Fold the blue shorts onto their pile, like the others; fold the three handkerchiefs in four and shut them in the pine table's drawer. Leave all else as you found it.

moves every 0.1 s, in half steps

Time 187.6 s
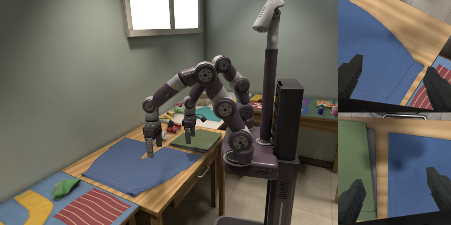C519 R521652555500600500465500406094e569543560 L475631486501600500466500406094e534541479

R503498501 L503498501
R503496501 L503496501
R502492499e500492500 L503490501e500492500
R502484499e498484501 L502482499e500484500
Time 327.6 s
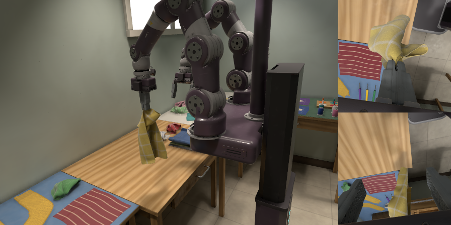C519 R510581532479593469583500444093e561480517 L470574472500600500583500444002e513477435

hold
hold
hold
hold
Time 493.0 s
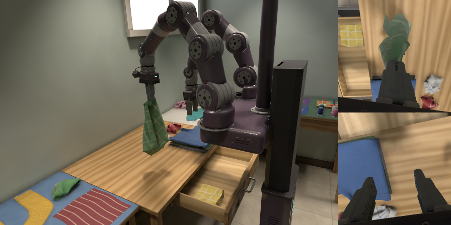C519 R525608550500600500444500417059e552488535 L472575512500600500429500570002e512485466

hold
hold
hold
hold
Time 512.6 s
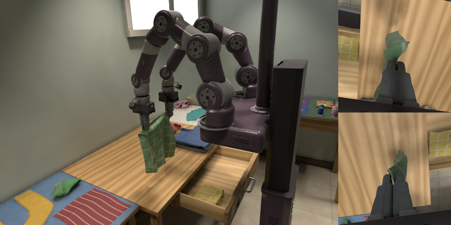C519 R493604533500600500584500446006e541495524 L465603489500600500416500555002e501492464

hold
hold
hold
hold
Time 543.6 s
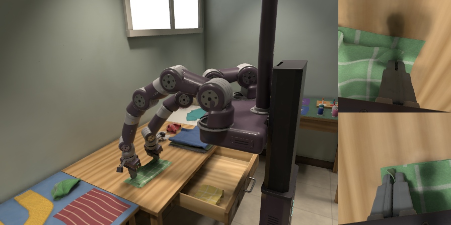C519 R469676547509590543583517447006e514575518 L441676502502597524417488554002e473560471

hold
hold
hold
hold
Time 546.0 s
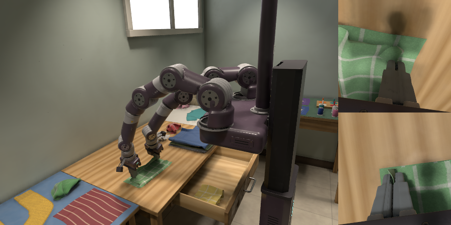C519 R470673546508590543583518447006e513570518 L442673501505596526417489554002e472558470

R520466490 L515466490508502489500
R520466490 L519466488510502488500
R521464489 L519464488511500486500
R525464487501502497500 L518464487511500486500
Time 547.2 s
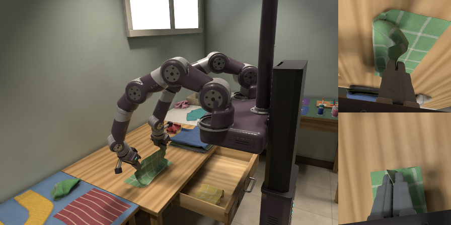C519 R481657539510589544583517447006e515547513 L451657494529584546416500554002e469549457

R496520504 L497520504502500499500
R493528508 L492528506
R491532509 L491532509
R488530508 L491530509
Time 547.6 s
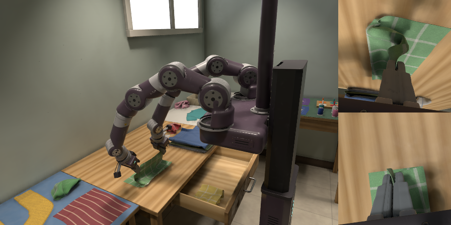C519 R480663540510589544583517446006e514554514 L449663495530583546416500555002e468556458

R488526508499500503500 L489526510502500504500
R488526508 L489524510
R488526508499498503500 L488522508502498504500
R491524509 L488522508502498504500
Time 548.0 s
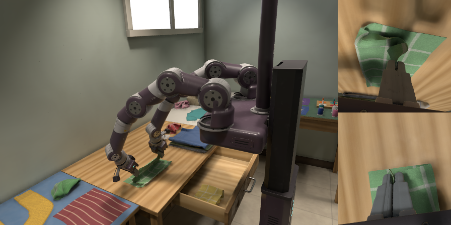C519 R476669542509590544583517447006e513562515 L446669497529583547416498554002e468564458

R493520508498500501500 L490520507502500504500
R492518506 L494518505500500504500
R494516505 L496516504500500504500
R496514504 L497512504
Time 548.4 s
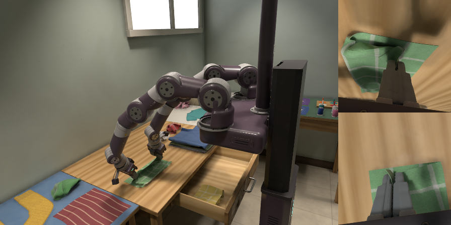C519 R474674544509590543583517446006e513568517 L444673498527584548416496555002e468569458

R499510503 L497508504501500502500
R498504501 L501504502
R503502501 L501502502
R503500501
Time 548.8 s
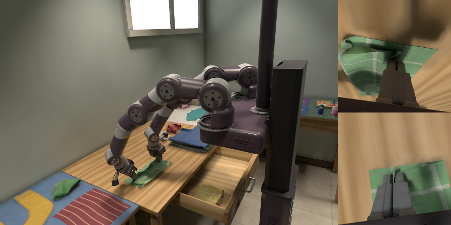C519 R474675544509590543583517446006e514571517 L444675498527584548416495555002e468571458

hold
hold
hold
hold
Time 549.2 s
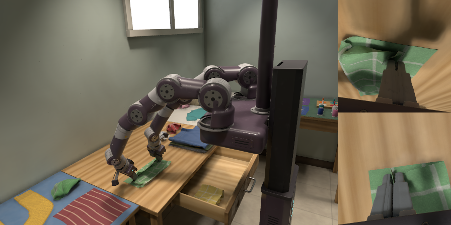C519 R474676544509590543583517446006e514571517 L443675499527584548416495555002e468571459

hold
hold
hold
hold
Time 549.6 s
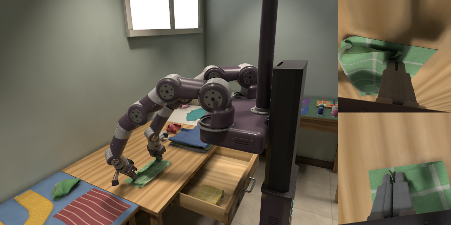C519 R474676544509590543583517446006e514571517 L443675499527584548416495555002e468571459

hold
hold
hold
hold
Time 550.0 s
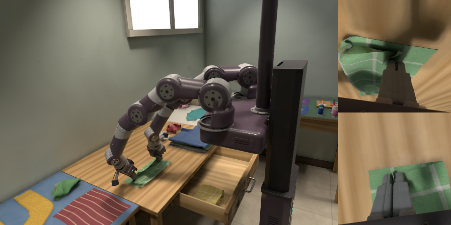C519 R474676544509590543583517446006e514571517 L443675499527584548416495555002e468571459

hold
hold
hold
hold
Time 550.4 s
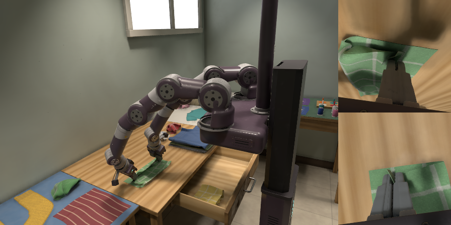C519 R474676544509590543583517446006e514571517 L443675499527584548416495555002e468571459

hold
hold
hold
hold
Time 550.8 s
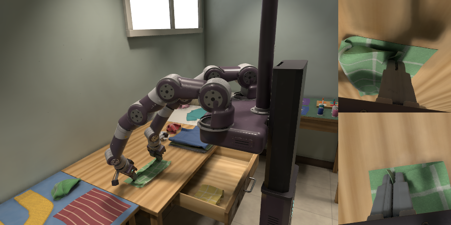C519 R474676544509590543583517446006e514571517 L443675499527584548416495555002e468571459

hold
hold
hold
hold
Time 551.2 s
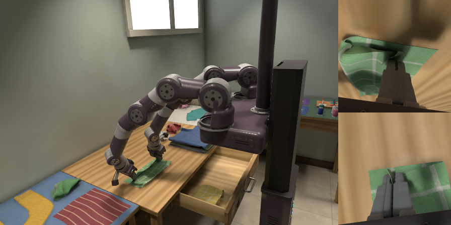C519 R474676544509590543583517446006e514571517 L443675499527584548416495555002e468571459

hold
hold
hold
hold
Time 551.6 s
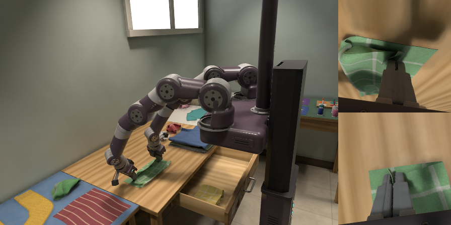C519 R474676544509590543583517446006e514571517 L443675499527584548416495555002e468571459

hold
R499498503498500501510 L501500502501500502510
R496498504496500502521 L497500504499500503525
R492496506497498504500 L491498509498500505500
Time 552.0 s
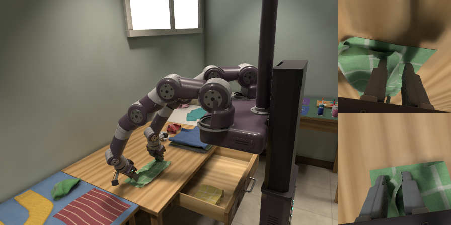C519 R473676544509590542583517446027e514571517 L443675499526584548416495555027e468571459

R489496510496498504504 L487496511496498506504
R486496512495498507500 L486494512494498510500
R482496513492498511500 L482496513491498513500
R479496517490498512500 L479496515490498516500
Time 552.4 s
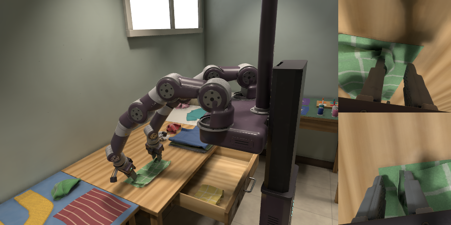C519 R470675546504592539583519447031e514569520 L440675501521587545416492554031e469570461

R478496518491498513500 L477494516489498519500
R478496518491496513500 L479494515489498519500
R481492516491496513500 L478492513489498519500
R487486513489498510500 L485486510487498515500
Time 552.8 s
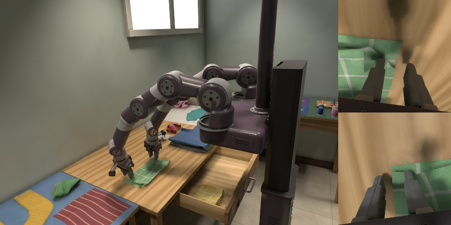C519 R465675550495594532582523447031e514568525 L434674504508592538417485554031e470567466

R489478510488498508500 L491478509487496513500
R493464508487496506500 L493464508486496512500
R496450506487496504500 L495450507485496510500
R497442504487498504500 L496444504485498510500
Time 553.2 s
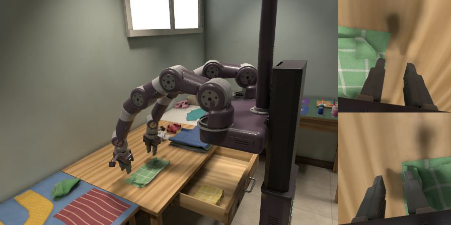C519 R462669552489596524582522447031e514559530 L431669506498596529417483553031e471557471

R500442500487498504500 L500444500485498510500
R509442496487498500500 L506444495484496508500
R520444490487498497500 L515444490485498505500
R527450487489498496500 L521448487486498503500
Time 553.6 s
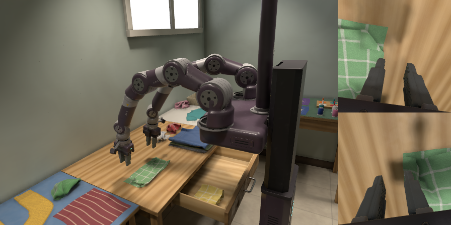C519 R463655552487598513582518447031e515545533 L432655505491598516417483554031e474543475

R528456484492498497500 L521456485486498503500
R524466486492500497500 L518466487487498502500
R519476488 L515476490
R511488495 L508488494496500500500
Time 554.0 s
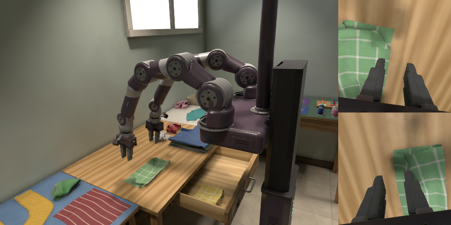C519 R468648549488599508583515446031e517536533 L435648503489599509417486554031e477534476

hold
R502498499 L502498499
hold
R504498498
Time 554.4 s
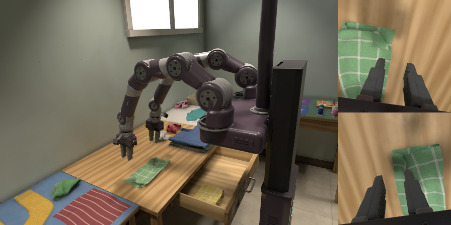C519 R468647549488599508583514446031e517535533 L435647503489599508417486554031e477534476

hold
L504498498
L504498500
hold
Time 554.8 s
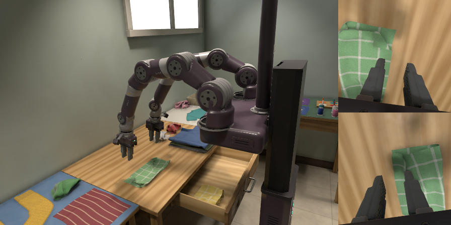C519 R468647548488599508583514446031e517535533 L436647503489599508417486554031e477534476

hold
hold
L502496499
R502496499
Re504506503 Le497500499
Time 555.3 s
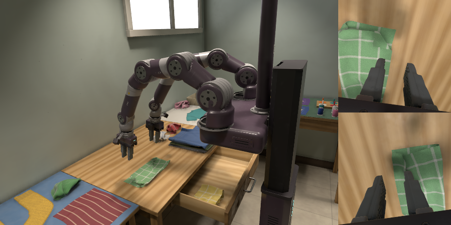C519 R468647548488599508583514446031e517535533 L435647503489599508417486554031e477534476

Re505508502 Le499502498
Re505508502 Le503504496
Re504506503 L502496499e503506496
Re503506501 Le503506496
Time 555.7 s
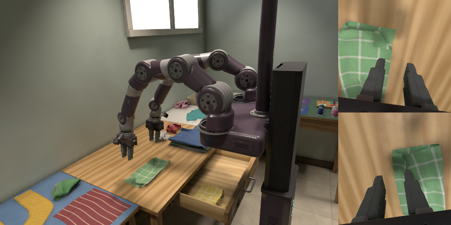C519 R468647548488599508583514446031e518536532 L435647503489599508417486554031e478534476

Re503506501 Le501504497
Re501506502 Le502506499
Re501504502 Le502504499
Re501504502 Le500504500
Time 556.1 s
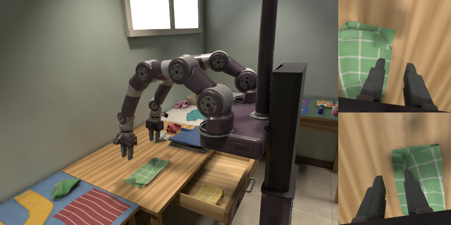C519 R468647548488599508583514446031e519536532 L435647503489599508417486554031e478535475

Re501504502 Le500504500
Re501504502 Le500504500
Re501504502 Le500504500
Re501504502 Le500504500
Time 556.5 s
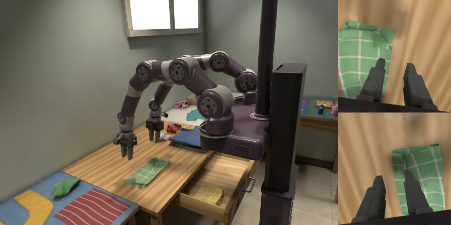C519 R468647548488599508583514446031e519537532 L435647503489599508417486554031e478535475

Re501504502 Le500504500
Re501504502 Le500502500
hold
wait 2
Re499502503 Le500504500
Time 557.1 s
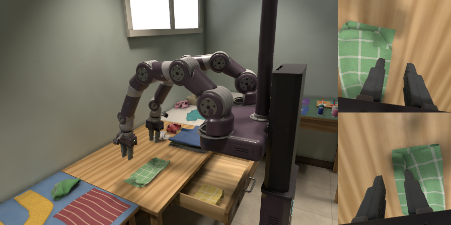C519 R468647548488599508583514446031e519537532 L435647503489599508417486554031e479535475

hold
hold
hold
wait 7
R503498496500508500503 L503494492499494498503
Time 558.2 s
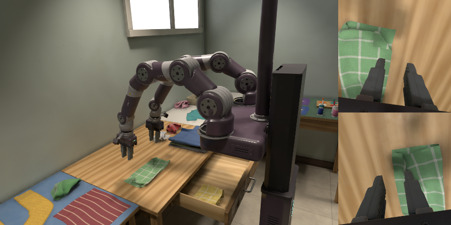C519 R468647548488599508583514446031e519537532 L435647503489599508417486554031e479535475

R502498490497516499507 L505488484499488498506
R501500484496524497500 L508484476498480496500
R502502481496532496504 L511482468499476494503
R501504479494534496500 L512480465499474494500
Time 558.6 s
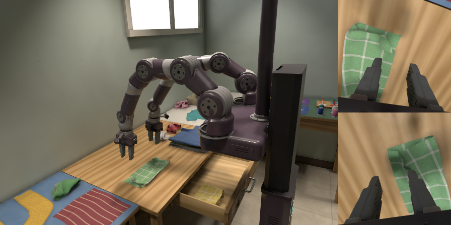C519 R468647546491599508574512434042e518538530 L436645499490599506411489544040e479532472

R500506478494534496504 L513482464497472495503
R500506478494536496500 L516484465497472495500
R500506478495536498504 L518484464498472492503
R500508478495534498500 L518484464498472492500
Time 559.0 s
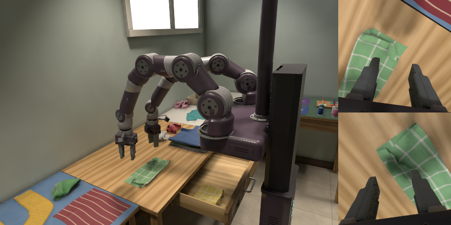C519 R467649541496600505551506414050e517540528 L440641490495600503403494522046e480527469

R499510476494534496504 L519484466497474495503
R499510476494534496500 L521486467497474495500
R497510477494534496503 L524488468496472493500
R496510475496534497500 L524488468497472495500
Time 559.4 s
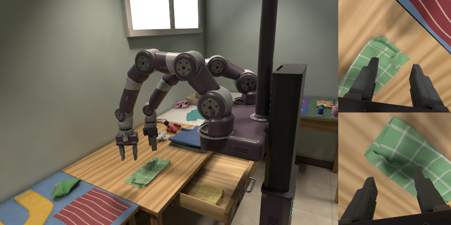C519 R466652535499600501527501404057e515544526 L444638482499600501400499501049e481523465

R496512475497534499500 L524488468498470496504
R496516475498534501500 L526490467499470498500
R495516476500536500505 L527490469500470500500
R496518475500536500500 L529490468500468500500
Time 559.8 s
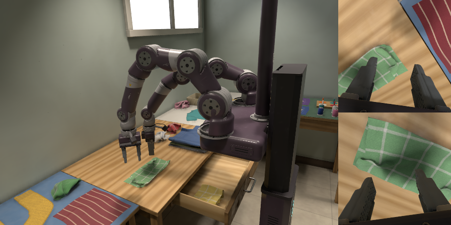C519 R465655530500600500500500400062e514548523 L449636475500600500402500478053e483519461

R494520474499534503503 L529490468500468500504
R494524474499534503500 L530492467499468498500
R494526474500536500500 L532492466499470498500
R494526474500536500500 L534494465500470500500
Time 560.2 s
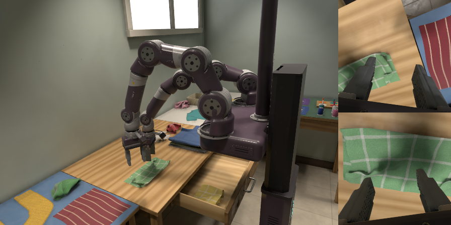C519 R463660525500600500477500403065e512554520 L454635469500600500409500458057e485515457

R494526474498534501504 L535494467500470500500
R494526474498530501500 L534494470500472500500
R496524478501526502500 L530494474500476500503
R496518484501520502500 L524496481499482498500
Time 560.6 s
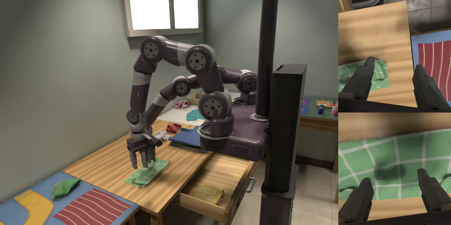C519 R461667519500600500451500413069e511561517 L462634461499600501422500437060e488512453

R497512490498514501500 L519498488499488498500
R498504496 L511498495
R502500499501502502500 L504498498498498501500
R502496499501500502500
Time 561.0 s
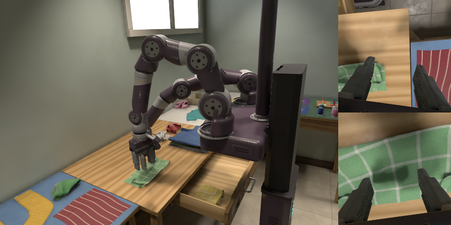C519 R460669517500600500446500416069e511563516 L464633459500600500426500433060e489511452

L503498501500500500500
R503498501
hold
hold
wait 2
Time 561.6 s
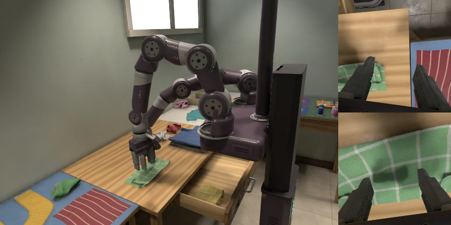C519 R460669517500600500446500416069e511563516 L464634459500600500426500433060e489511452

L504498503
hold
hold
hold
R503504501
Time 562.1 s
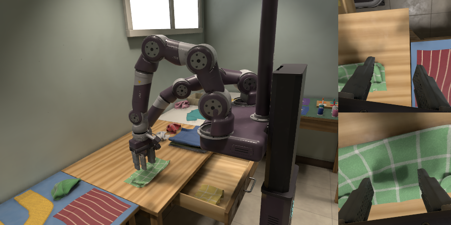C519 R460669517500600500446500416069e511563516 L464634460500600500426500433060e489511452

R503510501
R503516501
R503522501
R504524503
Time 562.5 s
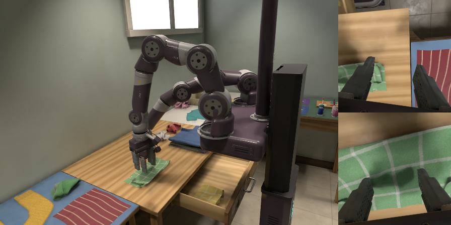C519 R460673517500600500446500416069e511567516 L464634460500600500426500433060e489511452

R502524504
R501522502
R503518501
R503512501
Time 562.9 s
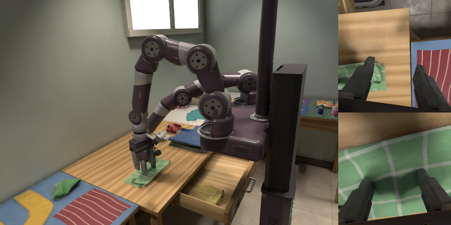C519 R460678518500600500446500416069e512573516 L464634460500600500426500433060e489511452

R503508501
hold
R503502501
hold
hold
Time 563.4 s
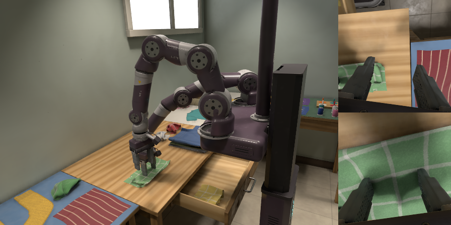C519 R460678518500600500446500416069e512574516 L464634460500600500426500433060e489511452

R503502501500500500490
R503502501500500500490
hold
hold
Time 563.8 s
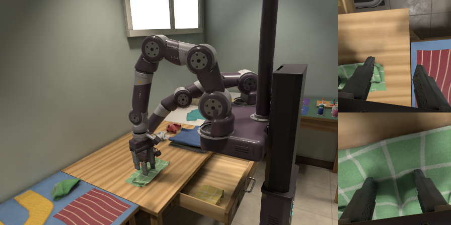C519 R460678518500600500446500416059e512574516 L464634460500600500426500433060e489511452

R504502500500500500490
R504502500500500500490
hold
hold
R504502500500500500490
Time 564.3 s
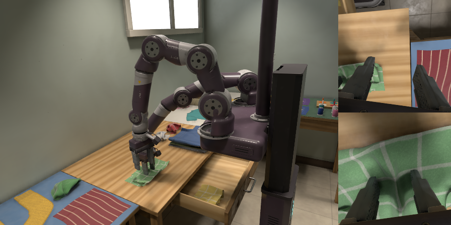C519 R460678518500600500446500416049e512574516 L464634460500600500426500433060e489511452

R504502500500500500490
R504502500500500500490
hold
R504502500500500500491
